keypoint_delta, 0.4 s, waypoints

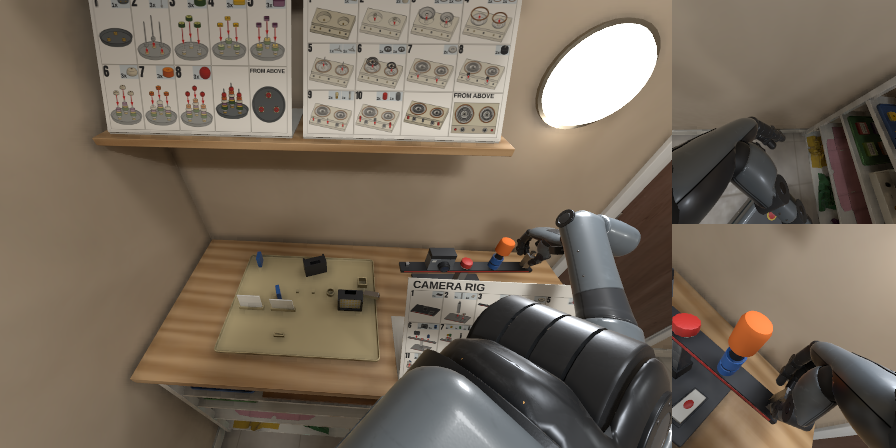R 569 576 497, 4 100 3, -7 -2 100, 22, tips 16 28 124, 25 66 124, 6 67 125, -14 43 57. L -358 930 -129, 41 60 69, 81 -59 3, 96, tips 17 13 122, 29 -106 123, 6 -107 125, -18 -107 121. Base. Head -40 42. Camera 1655, 0 67 74, 100 0 0

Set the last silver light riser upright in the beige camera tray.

R500495500501500493500500507t500496500i501504500m500504500r500498509 L499500500 B500500500 E503500
